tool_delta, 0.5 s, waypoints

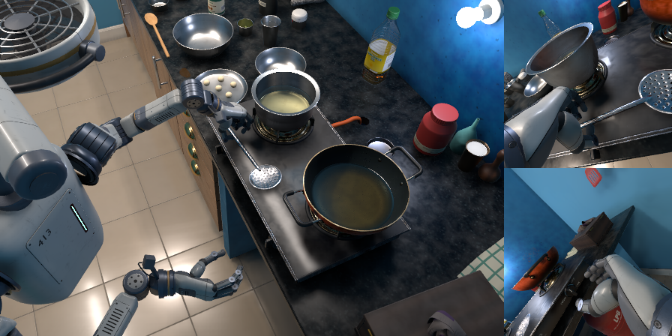R -44 973 442, 69 15 70, 71 1 -70, 45, tips 15 17 125, 21 77 125, 4 77 125, -13 77 121, -28 79 109. L -31 960 835, 10 99 -14, -81 0 -58, 15, tips 17 -26 107, 17 -68 108, 6 -43 74, -10 -41 65, -22 -40 58. Camera 1049, 1 80 60, 100 -1 0

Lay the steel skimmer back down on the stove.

R500500500500500501499t500500500i500500500m500501500r500500500l500500500 L491510397500500499501t500501500i500501500m500499500r500501501l501500502
